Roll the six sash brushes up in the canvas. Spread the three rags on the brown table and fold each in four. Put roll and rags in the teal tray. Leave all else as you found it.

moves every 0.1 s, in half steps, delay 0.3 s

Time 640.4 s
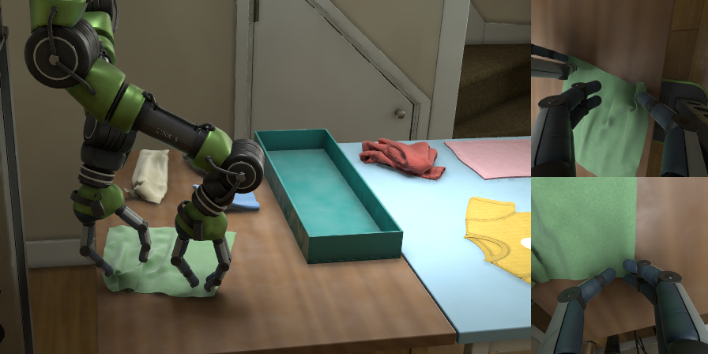C524 R476694571501600500600499493010t500486645i512513646m488513646e420591570 L441687574541589480409538482050t500534646i512467647m488467647e411589660

L497498504
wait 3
R497506502 L496512505
R495514503 L496526509
R497518502 L496532509
R497516502 L497530506
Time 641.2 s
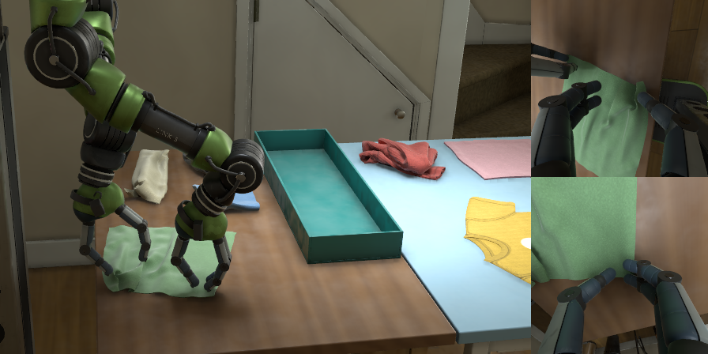C524 R476694571501600500600499493010t500486645i512513646m488513646e420591570 L441687574541589480409538482050t500534646i512467647m488467647e410590661

R498512501 L497524504
R498508501 L499520503
L499514503
L498510501
R500506500 L499508503
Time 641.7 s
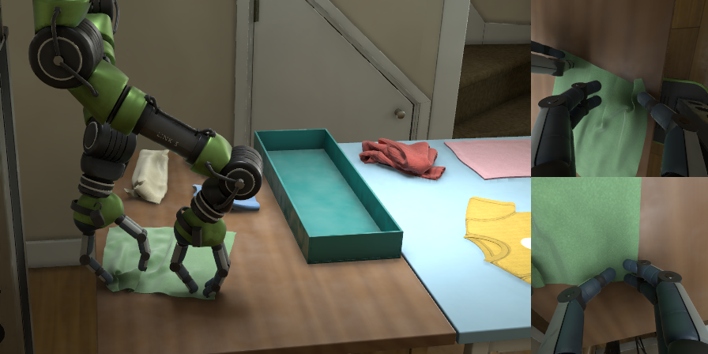C524 R475697571501600500600499493010t500486645i512513646m488513646e422591570 L440693576541589480409538482050t500534646i512467647m488467647e411589658

hold
Rt500499501m500500501 Lt500503501
Rt500498501i500500501 Lt500504501
hold
Rm500501501 Lt500505501
R503506501
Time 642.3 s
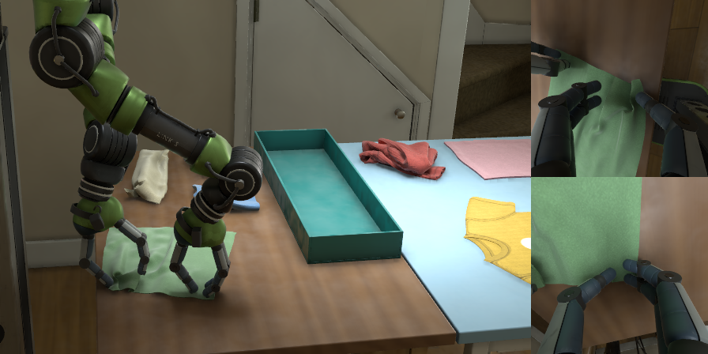C524 R475697571501600500600499493009t500486645i512512647m488512646e422591570 L440694575540589479409537482047t500532645i512467647m488467647e412589657

R510506501500498500500 Lt500506501
R520506503500496500500m500502501
R527506503 Lt500507501
R531506503499496498500i500502501m500503501
R533506502499496498500 Lt500507501
R533506502499494498500t500501500m500503501 Lt500508501
R533506502i500503500m500503501
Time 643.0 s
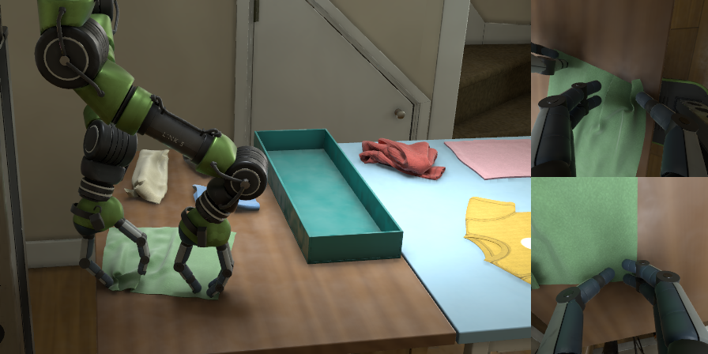C524 R478697571501600500600499495010t500484646i512512646m488512646e426591570 L440694575540589479409537482048t500532645i512467647m488467647e412589657

R533506502501496497500
R531506503502496499500t500502500i500503501 Lt500508501
R529506502m500504501
R522506502499496498500i500502501 Lt500509501
R514506501499498498500
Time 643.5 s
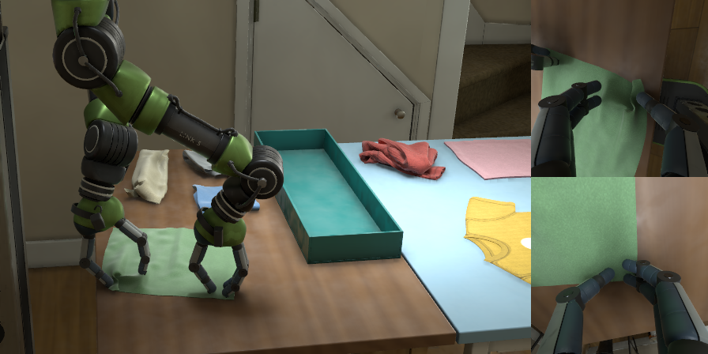C524 R485697572501600500600499498011t500485646i512513646m488512646e433591570 L440694575540589479409537482049t500533645i512467647m488467647e412589657

hold
hold
R502506499 Lt500509502
hold
hold
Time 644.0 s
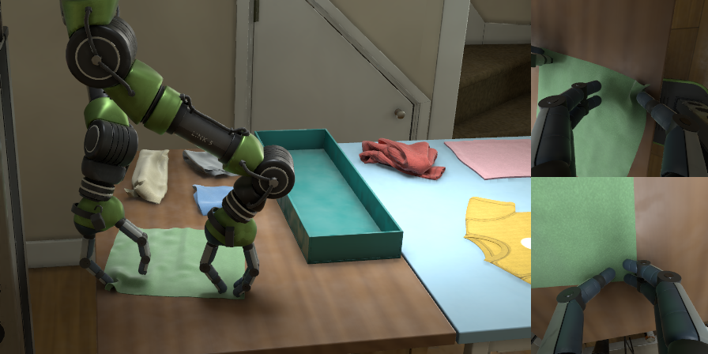C524 R488697572501600500600499500010t500486645i512513646m488513646e436591570 L440694575540589479409537482049t500533645i512467647m488467647e412589657

R507506501501498497500 Lt500510501
R512506500t500502500m500504502 Lt500510501
R515506503500496500500
R515506503500496500500
R515506503500496500500
R513506502501496497500t500500501 Lt500511501
R515506503501496497500
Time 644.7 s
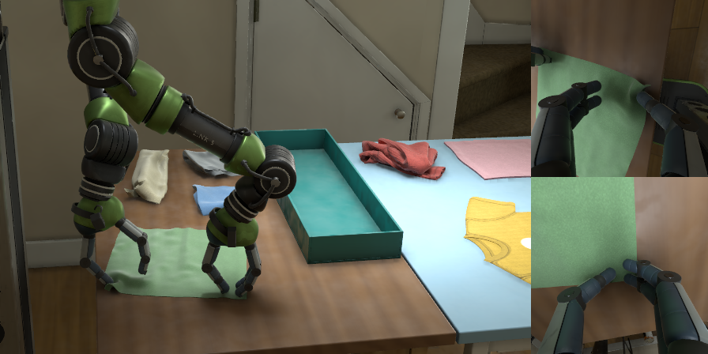C524 R490697572501600500600499502009t500487645i512513646m488513646e438591570 L440694575540589479409537482049t500533646i512467647m488467647e412589657

R515506503502496499500
R513506502500496500500i500502501
hold
Lt500511501
R503506501501500497500t500500499i500501501
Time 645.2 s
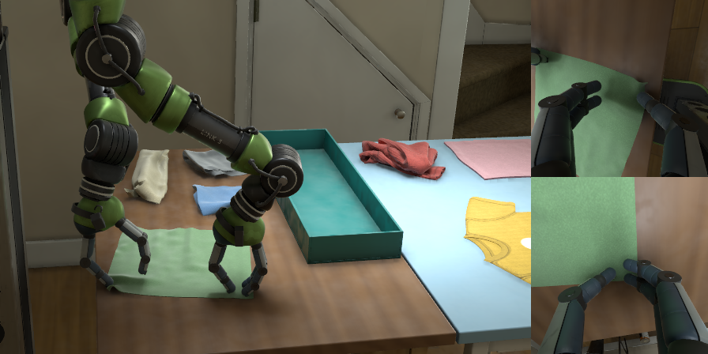C524 R493697573501600500600499505010t500486646i512514647m488513647e441590570 L440694575540589479409537482049t500533646i512467647m488467647e412589657

Lt500511501
hold
R500504500t500496500i500506501m500509501 L499506503t500501501i500504500m500504500
R500494500t500486500i500517501m500519501 L499496503t500499500i500502500m500502500
R500482500t500481499i500523500m500524500 L499484503t500493499i500505499m500505499
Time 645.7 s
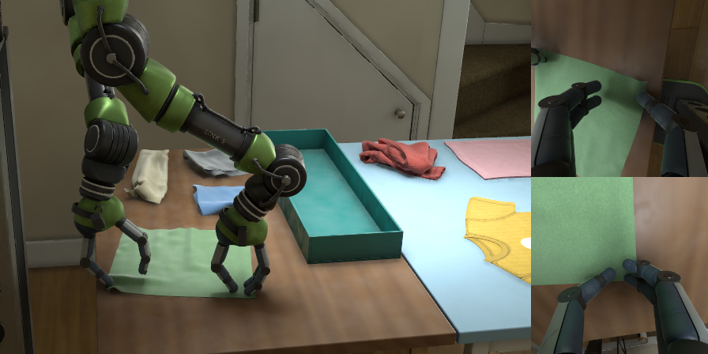C524 R493697573501600500600499505009t500486645i512512647m488512647e441590570 L440694575540589479409537482049t500534646i512467647m488467647e412589657

R500466500t500482499i500522499m500520499 L497468504t500487497i500509498m500509498
R498456501t500494500i500506499m500504499 L497458506500500500500t500486496i500510498m500510498
R496458500t500502501i500497500m500495500 L498462517502500503500t500501501i500499501m500499501
R491466500501500497500i500494500 L504470532506500506500t500507502i500496501
R487470501500500496500 L513476548508502509500
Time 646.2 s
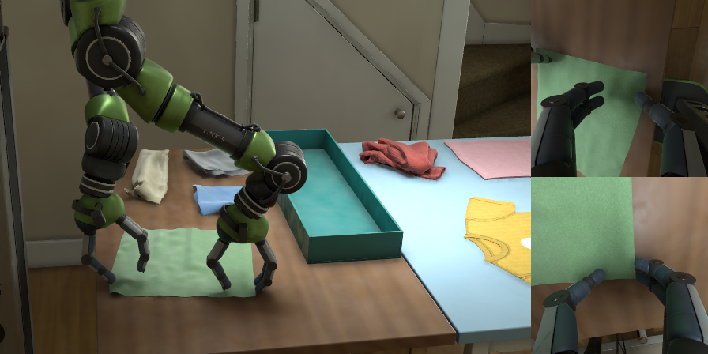C524 R494694573502600500600498505050t500467645i512534646m488535646e437591570 L440691576540589480409537482033t500524644i512474646m488475645e410590661

R477470499502500495500m500498500 L522478563511502512500
R468472500 L527480572512502514500
R461476499501500497500 L529484576512502516500
R456484499 L530488577512502516500
R453492499 L533490578512502516500
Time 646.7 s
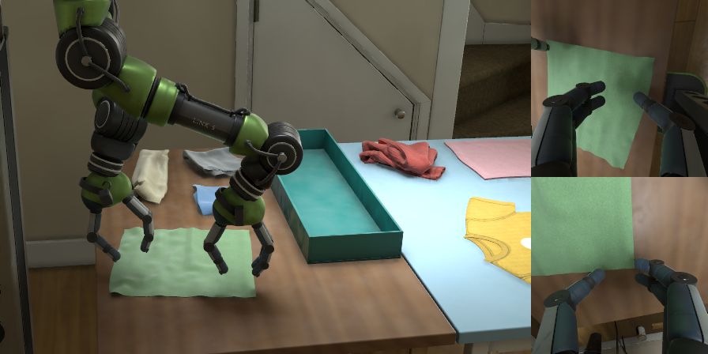C524 R491686572504600501600496505041t500471646i512529646m488529647e428591570 L443684585534593484406532485039t500529645i512472646m488472647e409591669

R452498500 L534492577511504515500
R452500500500502500500 L534496577511504515500
R452502500499502503500 L535500574509504516500
R453504499 L537502573509502516500
R453508499499500503500 L537506573509504516500
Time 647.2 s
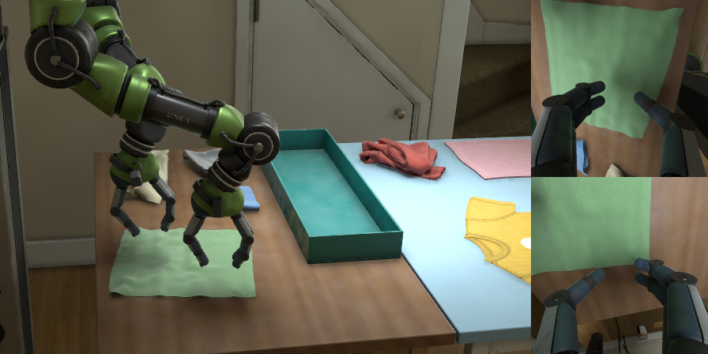C524 R481683572505600501600495505041t500471646i512529646m488528647e417591569 L450682603521597491403520490039t500529645i512472646m488472647e408591674

R453512499499500503500 L537510573509504516500
R458518499499500503500 L536518572509504516500
R462522498498500505500 L534526568509504516500
R471524498 L527530552507502512500
R481522499 L517532534505502509500
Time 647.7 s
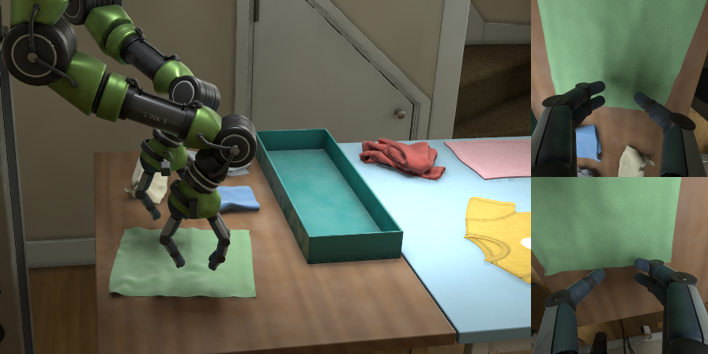C524 R471685572503600501600497505041t500471646i512529646m488528647e410590569 L458683619508600496401508494039t500529645i512472646m488472647e412591673

R491514500499500503500 L509522516503502505500
L501510506
hold
hold
hold
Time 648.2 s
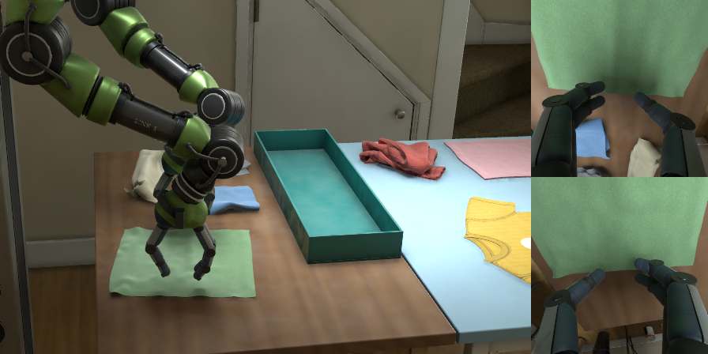C524 R467690571500600500600500505041t500471646i512529646m488528647e410590569 L463689628500600500400500496040t500529645i512472646m488472647e418590669

hold
hold
hold
hold
hold
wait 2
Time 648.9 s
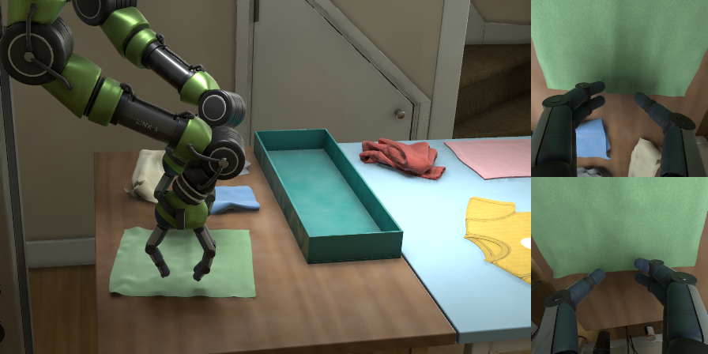C524 R467690572500600500600500505041t500471646i512529646m488528647e410590569 L463689628500600500400500496040t500529645i512472646m488472647e418590670

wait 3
R497504499 L498504501
R499508498 L498508501
R499514498 L498514501500498500500
R500518500 L501518502
R499520498 L499522503
R499522498 L499522503
R499522498 L498522501
R500522500 L498522501
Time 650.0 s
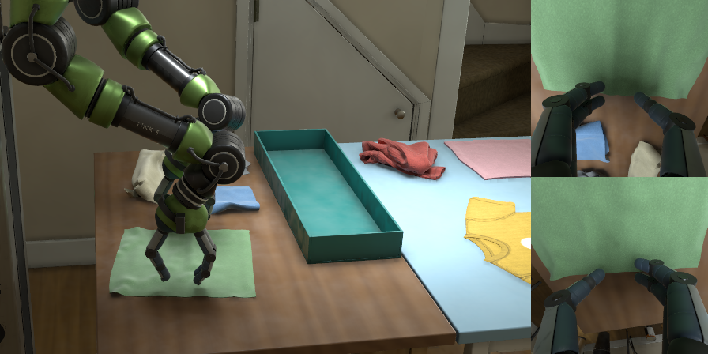C524 R467692571500600500600500505041t500471646i512529646m488528647e412590569 L463692629500600500400500495040t500529645i512472646m488472647e420590668

R500518500 L498518501
R497514499 L498514501
hold
R497504499
hold
